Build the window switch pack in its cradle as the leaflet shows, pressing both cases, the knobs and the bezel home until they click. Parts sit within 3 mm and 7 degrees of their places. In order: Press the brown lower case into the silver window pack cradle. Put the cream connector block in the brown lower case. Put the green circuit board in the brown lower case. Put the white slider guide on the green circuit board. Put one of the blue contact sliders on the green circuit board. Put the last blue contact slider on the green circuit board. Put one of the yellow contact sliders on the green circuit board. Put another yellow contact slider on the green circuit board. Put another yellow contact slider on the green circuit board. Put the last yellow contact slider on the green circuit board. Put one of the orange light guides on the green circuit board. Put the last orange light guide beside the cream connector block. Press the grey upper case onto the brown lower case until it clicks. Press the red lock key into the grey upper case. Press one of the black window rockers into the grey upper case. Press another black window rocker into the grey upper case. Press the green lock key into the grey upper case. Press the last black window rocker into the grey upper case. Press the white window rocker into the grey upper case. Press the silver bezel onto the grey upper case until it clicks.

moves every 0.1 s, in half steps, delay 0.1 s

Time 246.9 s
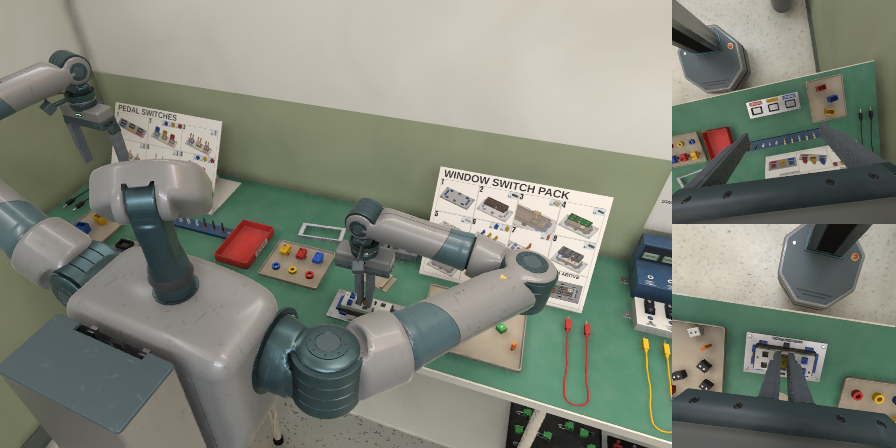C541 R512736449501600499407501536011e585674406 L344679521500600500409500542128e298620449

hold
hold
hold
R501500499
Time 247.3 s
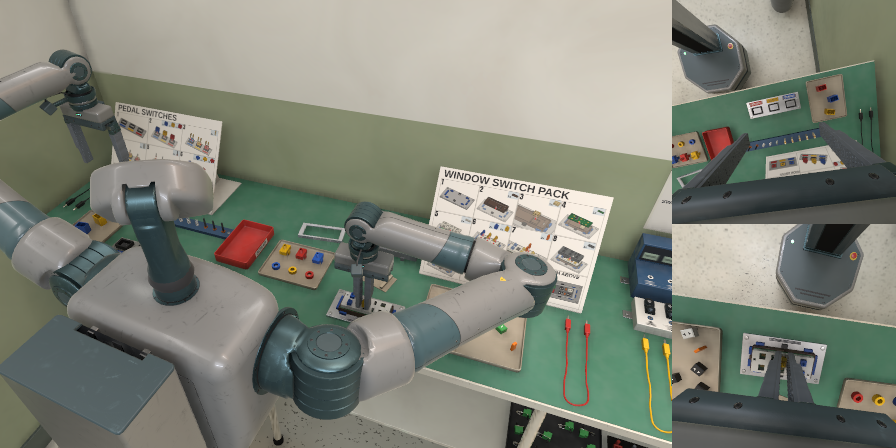C541 R511738448500600500407500536011e585675406 L344678521500600500409500542128e298620449

R503502497
R503506497
R503510497
R501514499
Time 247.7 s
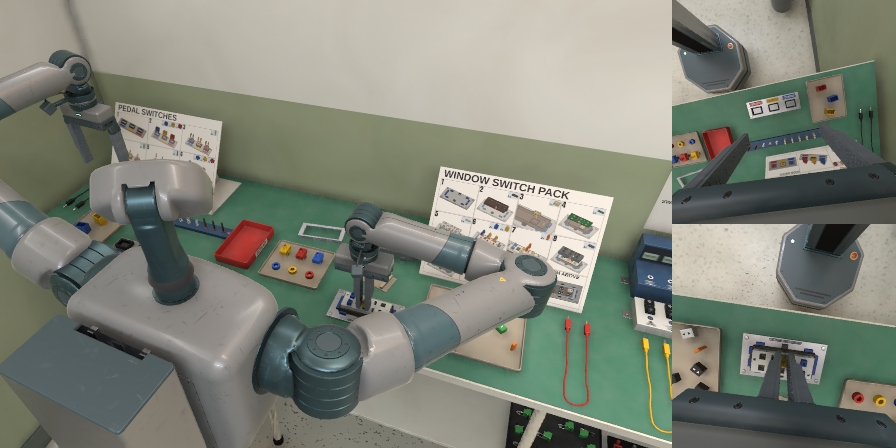C541 R512738448500600500407500536011e585676406 L344678521500600500409500542128e298620449

R501514499
R500514497
R500518497
hold
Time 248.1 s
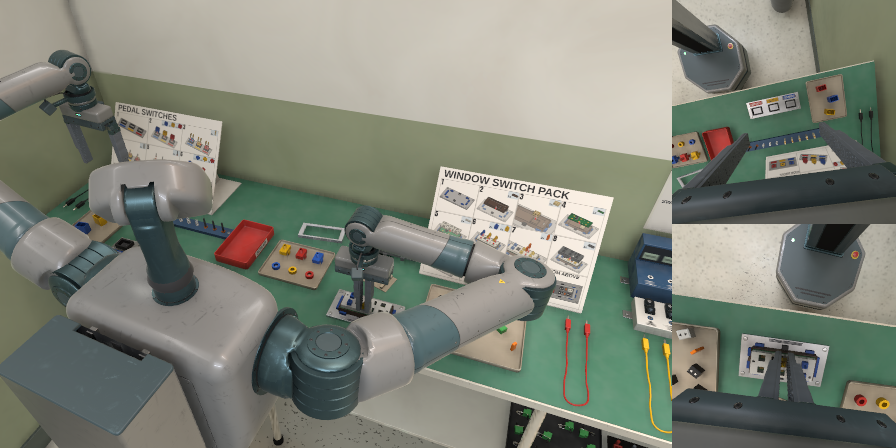C541 R512741448500600500407500536011e585677406 L344678520500600500409500542128e298620449

hold
hold
hold
hold
R501500499500500500510
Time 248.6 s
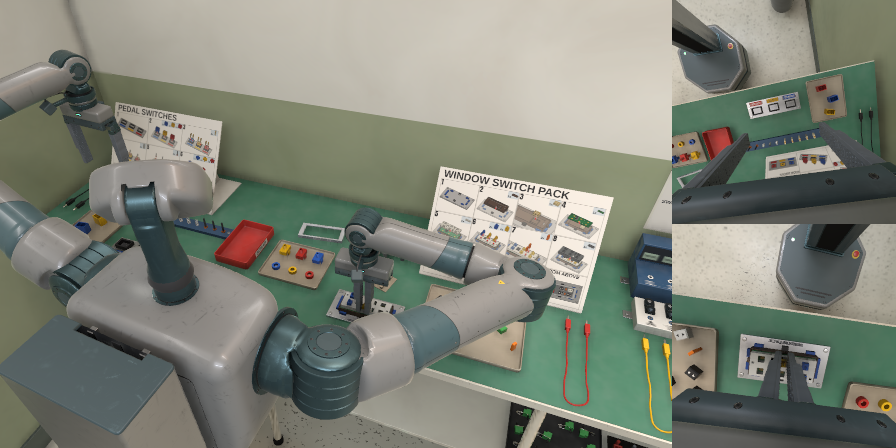C541 R512742448500600500407500536011e585678406 L344678521500600500409500542128e298620449

R501500499500500500505
hold
hold
R500496497
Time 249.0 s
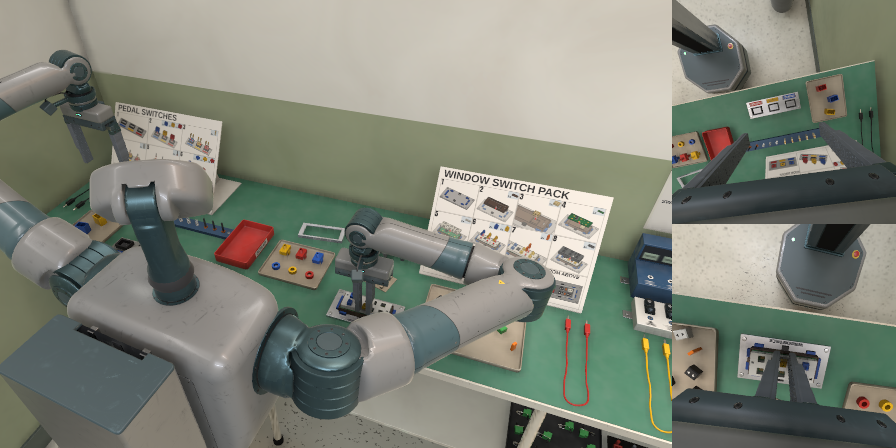C541 R512742449500600500407500536016e585678406 L344678521500600500409500542128e298620449

R500478497e503478503
R500460497e500472506
R501456499e500470506
R504466496
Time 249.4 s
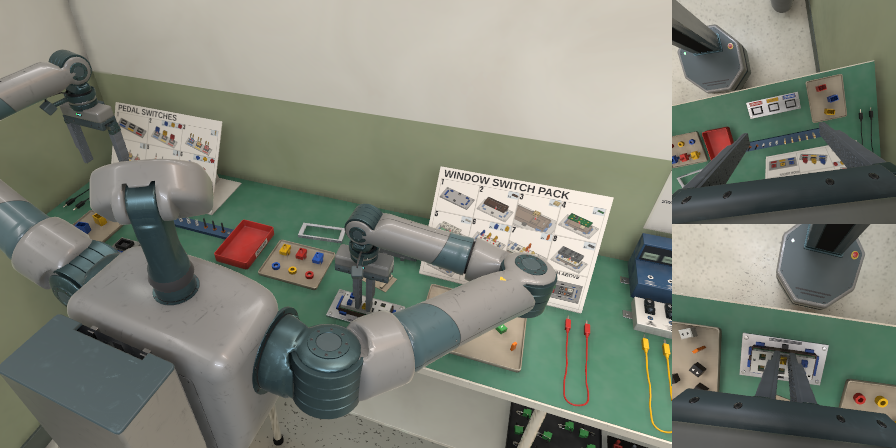C541 R512738449500600500407500536016e585676406 L344678521500600500409500542128e298620449

R527482497
R557492497
R601496498500498500500
R633498495500498500505
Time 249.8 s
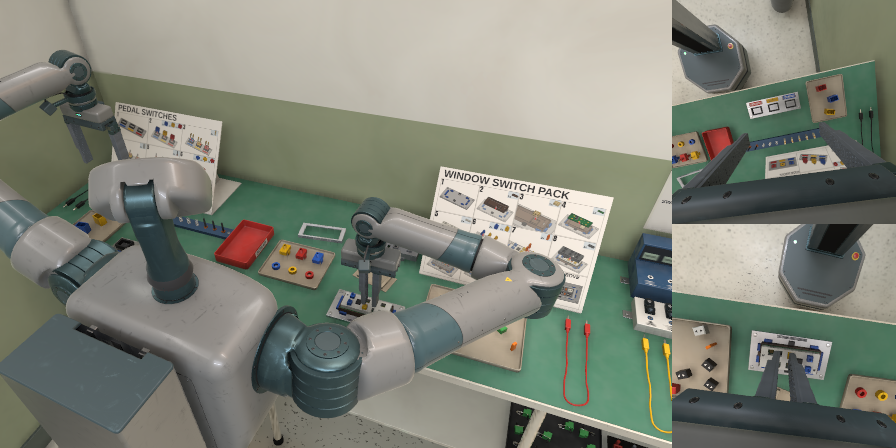C541 R517735449500600500407500536016e587673403 L344679521500600500409500542128e298620449

R657500495500498500500
R666500496500496500500
R669500496
R670500497501496499500e526482406
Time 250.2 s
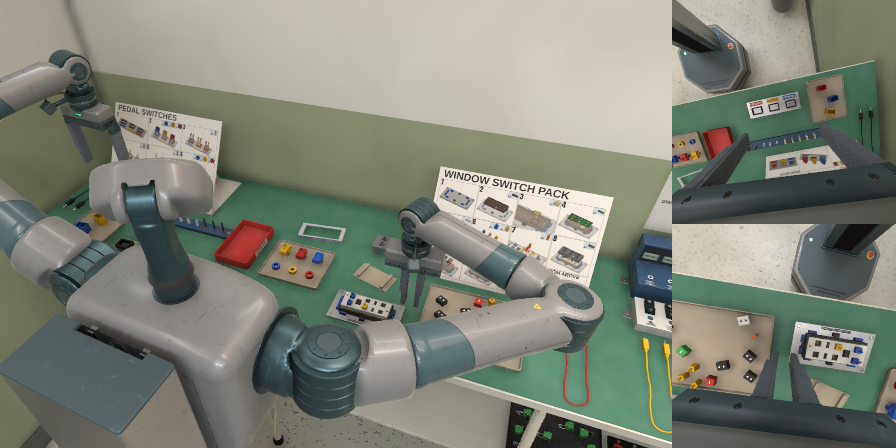C541 R544735448499600500406500534021e596671384 L344678520500600500409500542128e298620449

R670500497501496499500
R669500496
R663504495501496499500
R650508496
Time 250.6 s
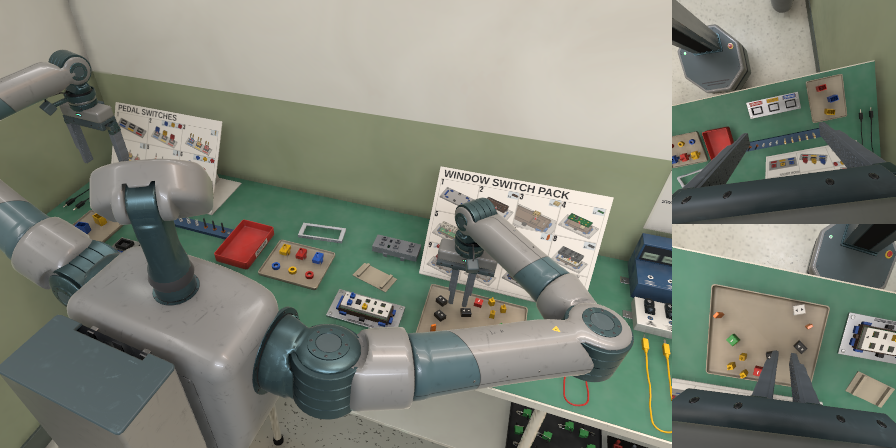C541 R573735448499600500405499532021e599669368 L344678521500600500409500542128e298620449

R613516497
R574522498
R535518500
hold
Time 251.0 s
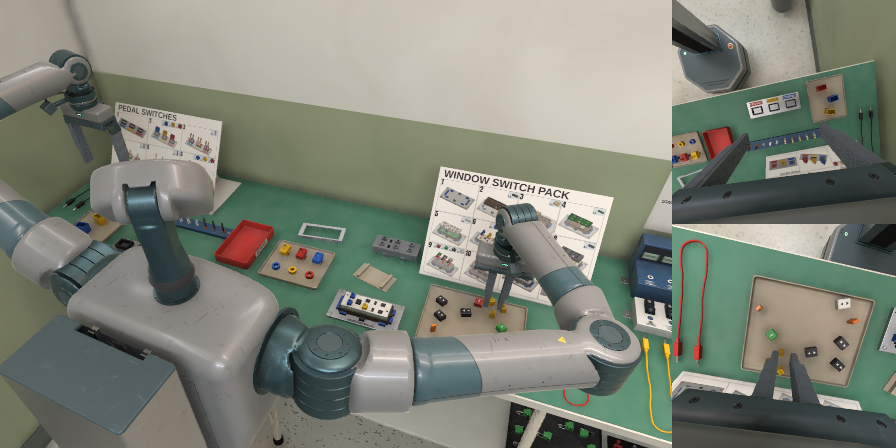C541 R592738448499600500405499531021e600669363 L344678520500600500409500542128e298620449

R503502500500500497500
hold
hold
R499510499
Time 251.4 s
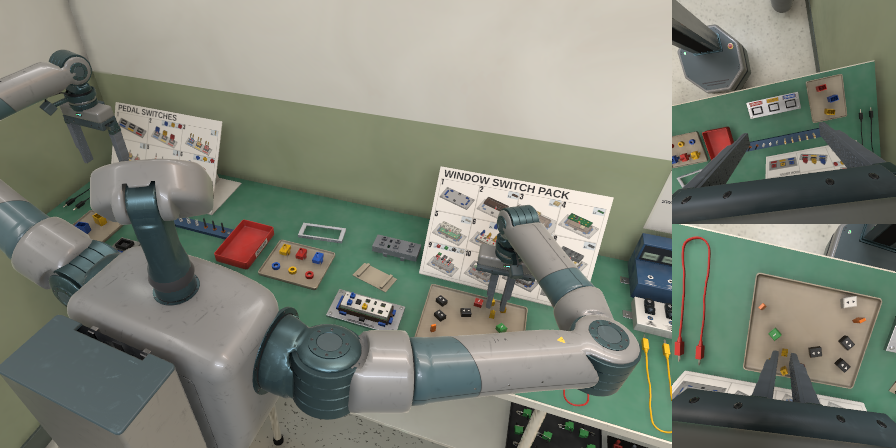C541 R593739448500600500405500531021e600670363 L344678521500600500409500542128e298620449

R497522497
R497534497500498500500
R497534497
R499528499
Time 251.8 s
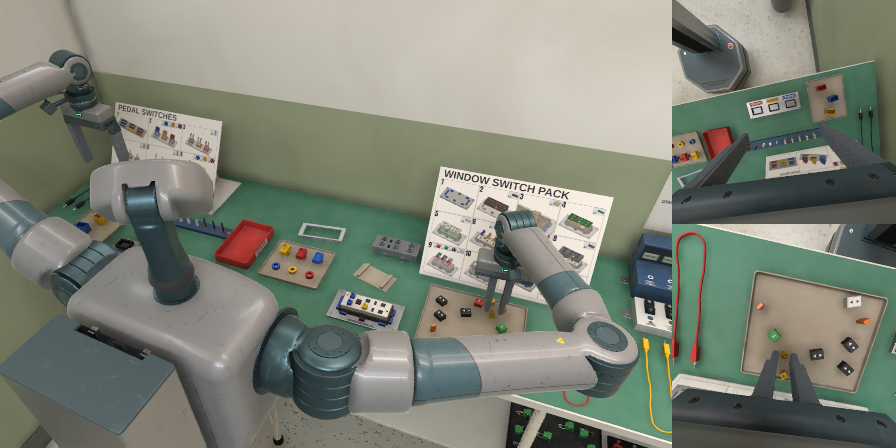C541 R593742448500600500405500531021e600671363 L344678521500600500409500542128e298620449

R499516499
R499508499
hold
hold
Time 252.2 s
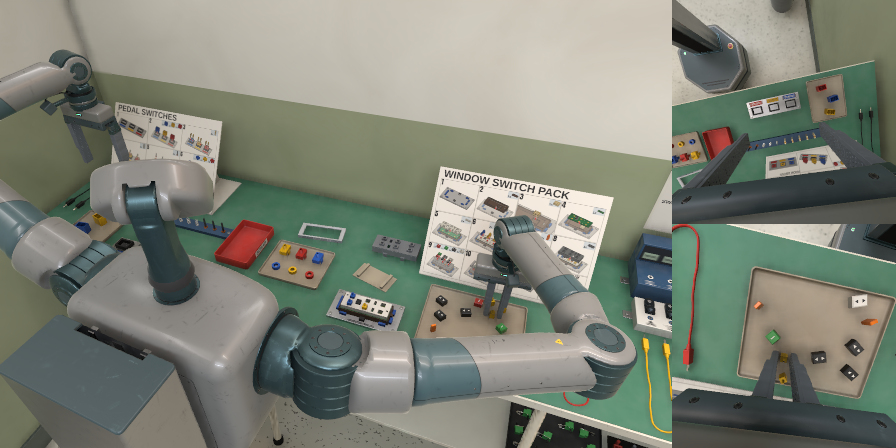C541 R593746448500600500405500530021e600673363 L344678521500600500409500542128e298620449

R500498500501500499486
hold
hold
R500498497
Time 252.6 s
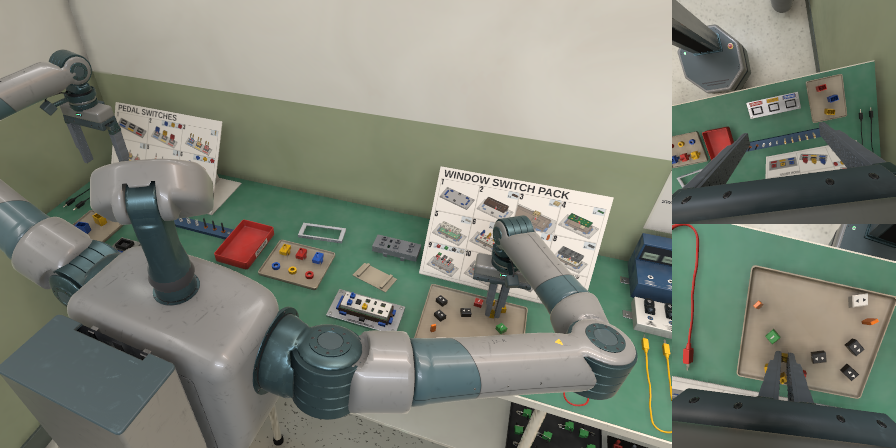C541 R593746448501600500405501530011e600673363 L344678521500600500409500542128e298620449

R500494497
R500472497500500500495
R496448498e501478504
R473430500e501472510
R442430501499502501500e501472516
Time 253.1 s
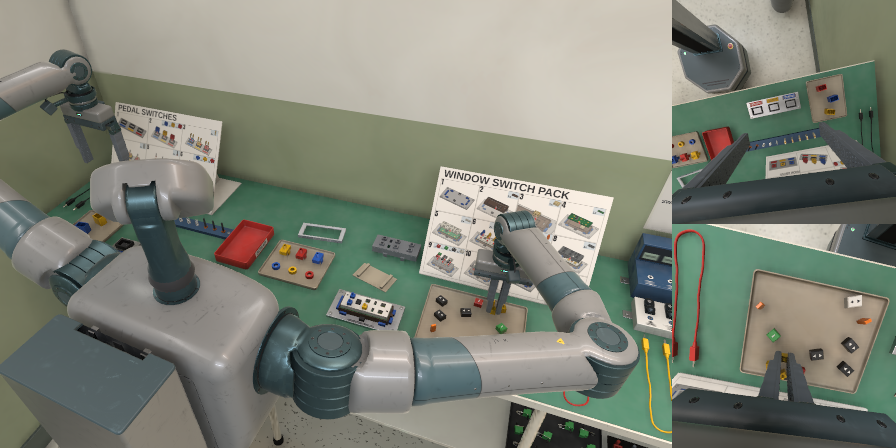C541 R593743448501600501405501530011e600671363 L344678521500600500409500542128e298620449

R406448504
R382468507499502501500
R368486506499504501500
R364494507
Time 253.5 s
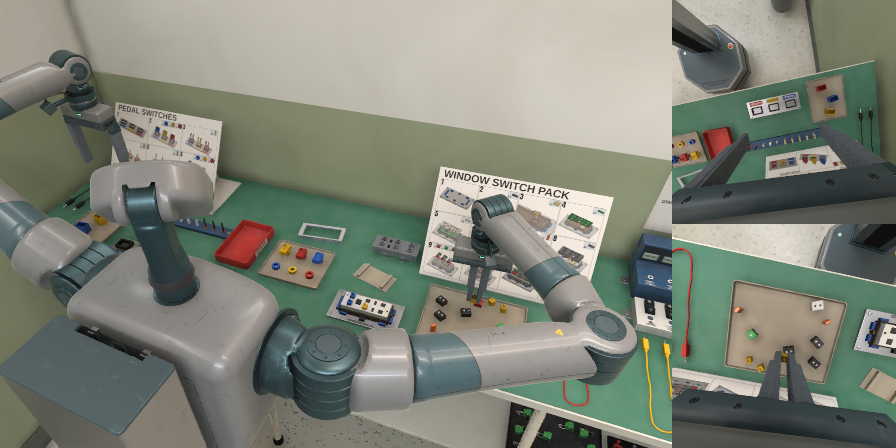C541 R576733449501600500405501531011e600668366 L344678520500600500409500542128e298620449

R362498506501504501500
R361498507501504501500e481504577
R361498507
R361500507499504501500
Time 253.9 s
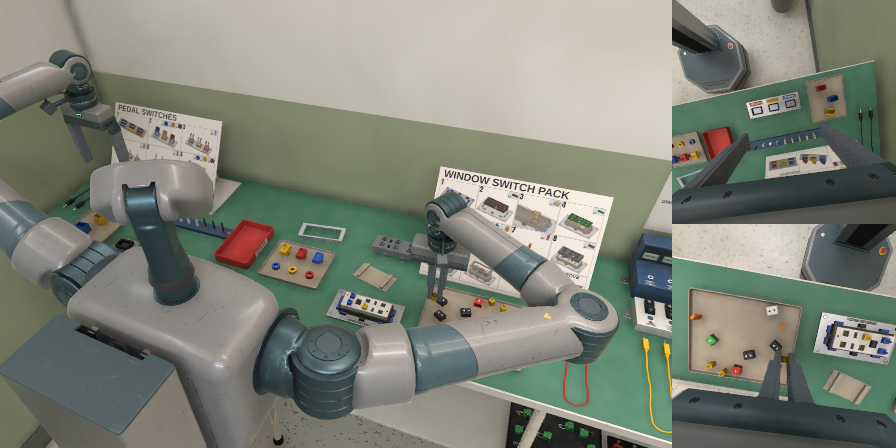C541 R553732451501600501406501534011e598669377 L344678521500600500409500542128e298620449

R362506506
R369512505500504503500
R404522504
R442530501
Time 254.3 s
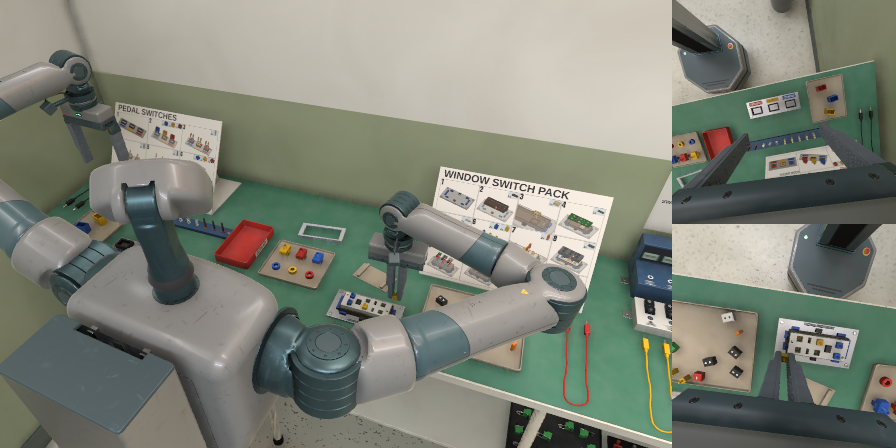C541 R532733452501600500407501536011e592671393 L344678521500600500409500542128e298620449

R476524497
R492514497
hold
hold
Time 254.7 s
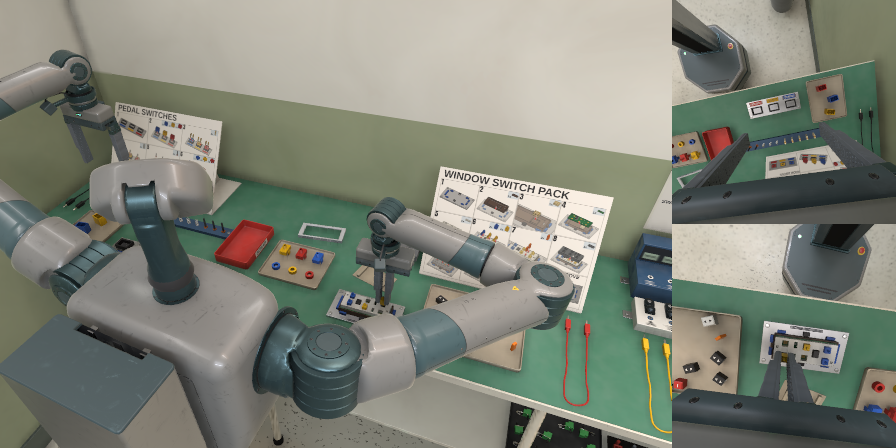C541 R524738452500600500407500536011e589674398 L344678521500600500409500542128e298620449

R501498499
hold
hold
R503498497
R503498497
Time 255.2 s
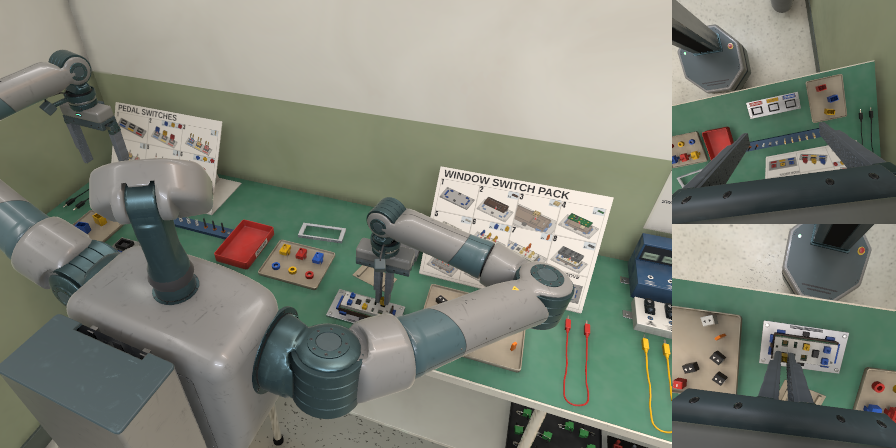C541 R524738452500600500407500536011e589674398 L344678521500600500409500542128e298620449

R503498497
R503498497
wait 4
R500502500
R500506500
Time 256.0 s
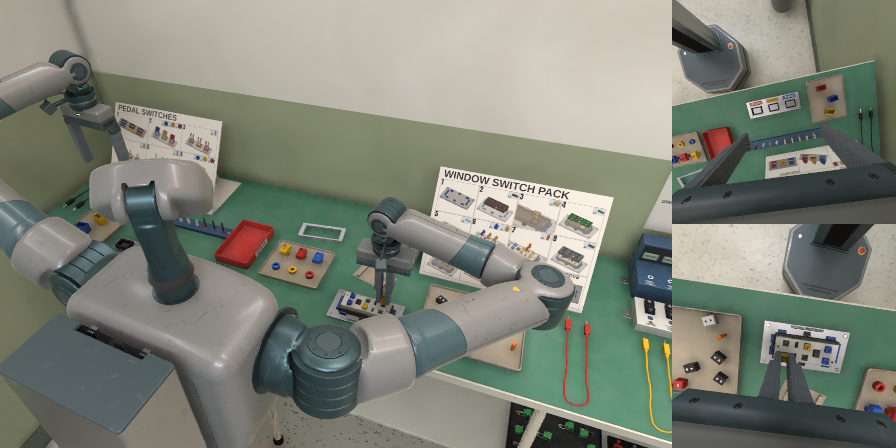C541 R524738452500600500407500536011e590674398 L344678521500600500409500542128e298620449

R500510497
R500512497
R502514496
R500514497
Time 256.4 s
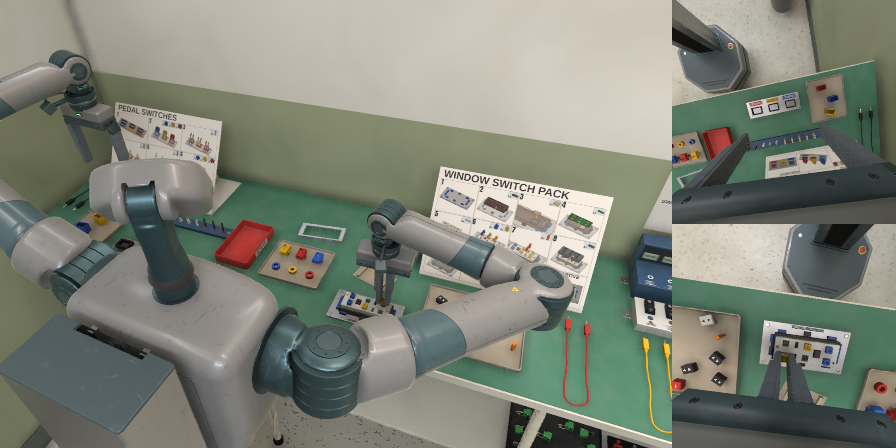C541 R524739453500600500407500536011e589675398 L344678521500600500409500542128e298620449

R500514497
hold
hold
hold
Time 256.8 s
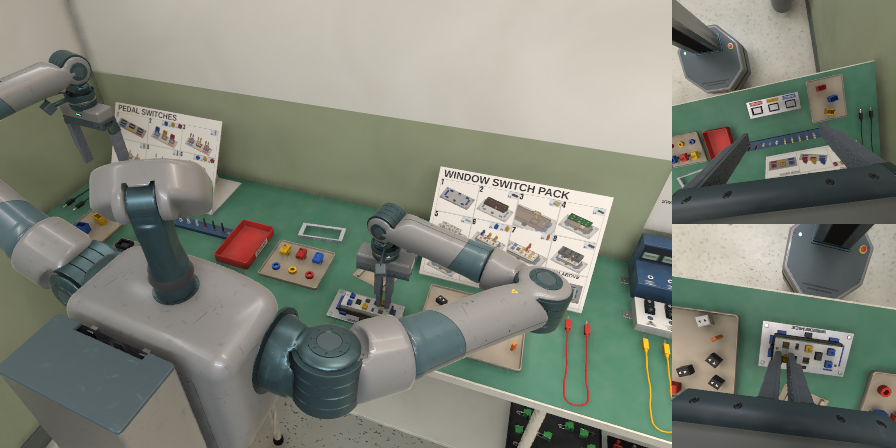C541 R524742452500600500407500536011e589677398 L344678521500600500409500542128e298620449

hold
hold
hold
R500500497
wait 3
R500502497500498500510
R500502497500498500505
R501498499
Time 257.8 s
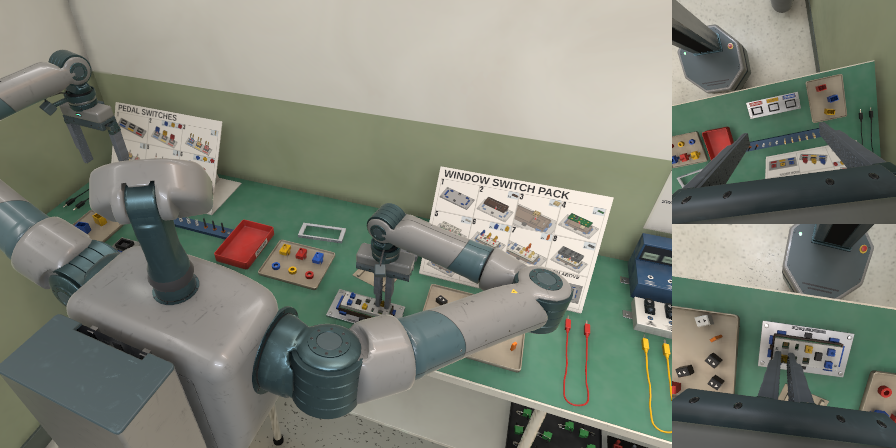C541 R524742452500600500407500536021e589677398 L344678521500600500409500542128e298620449

R501478499e498480507
R501458499
R500454497
R503464497
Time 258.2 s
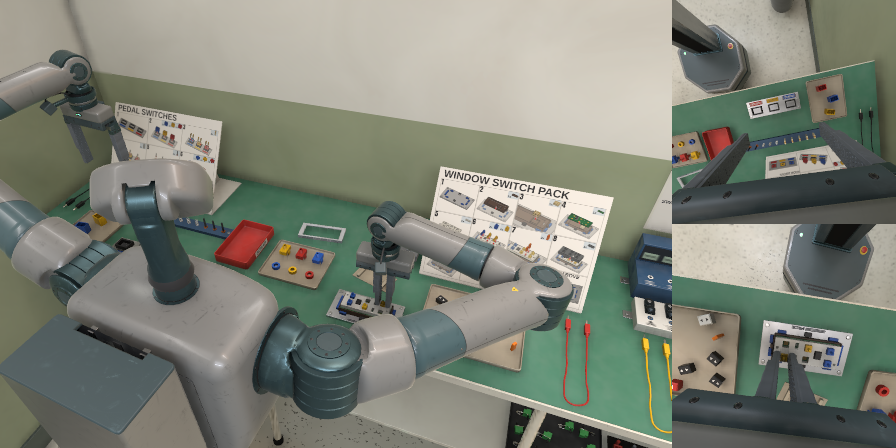C541 R524739453500600500406500535016e589674398 L344678521500600500409500542128e298620449

R524480497
R554490497
R595496498500496500500
R626500496500490500505
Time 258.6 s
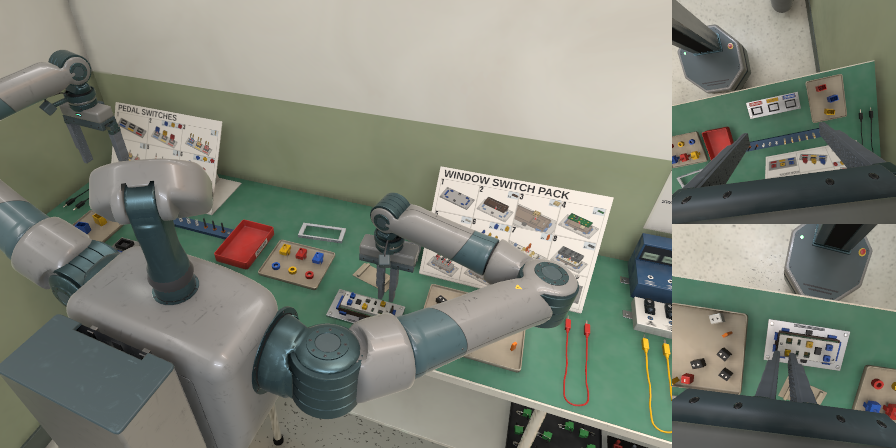C541 R528735453500600500406500535016e591671396 L344678521500600500409500542128e298620449

R650500496500486500500
R657500495500482500500
R663500495501480499500
R663500495501480499500e518486430
